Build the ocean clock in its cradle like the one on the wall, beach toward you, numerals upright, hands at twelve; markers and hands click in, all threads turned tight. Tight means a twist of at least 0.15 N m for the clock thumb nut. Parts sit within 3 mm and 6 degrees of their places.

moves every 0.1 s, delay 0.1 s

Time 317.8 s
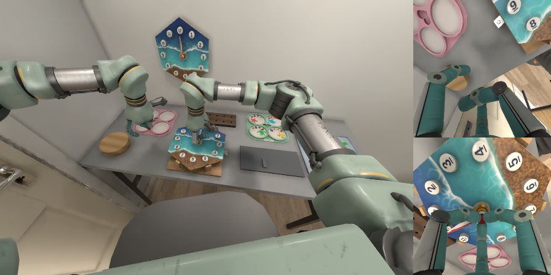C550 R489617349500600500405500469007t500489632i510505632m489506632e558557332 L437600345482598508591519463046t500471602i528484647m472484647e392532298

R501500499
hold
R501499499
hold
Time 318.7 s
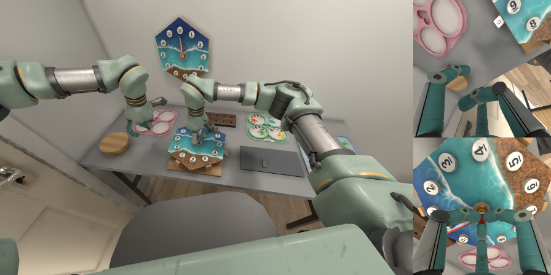C550 R489617349500600500405500469009t500488632i510506632m488506632e558558332 L437600346482598508591519463046t500472602i528484647m472484647e392532298

Rt500496500i504502500m496502500
hold
Rm499501500
Rt500499500i501501500m500501500
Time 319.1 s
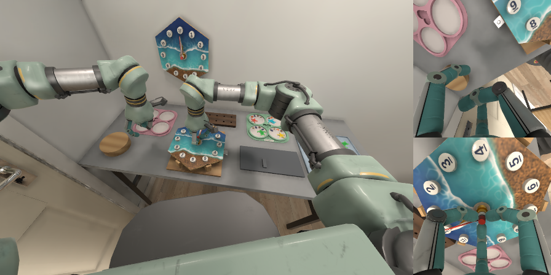C550 R489617349500600500405500469017t500484632i514508633m485508633e558558332 L437600345482598508591519463046t500471602i528484647m472484647e392532298

R501497499t500499500i501501500
R501494499
R501491499
R500489499
R500490500
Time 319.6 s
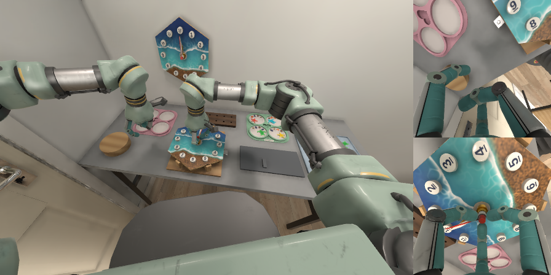C550 R489616349500600500405500469018t500483632i515508633m485509633e558557332 L437600345482598508591519463046t500472602i528484647m472484647e392532298

hold
hold
hold
hold
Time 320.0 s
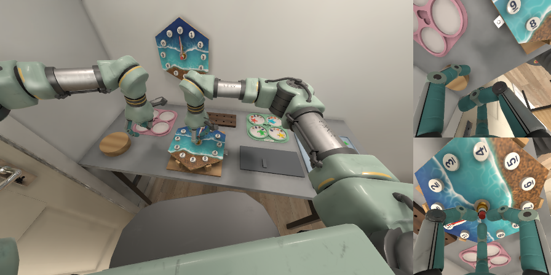C550 R489614349500600500405500469018t500483632i515508633m485509633e557556332 L437600346482598508591519463046t500471602i528484647m472484647e392532298

hold
Rt500505500i496498500m504498500
hold
Rt500505500i496498500m504498500
Rt500500499i498499499m502499499
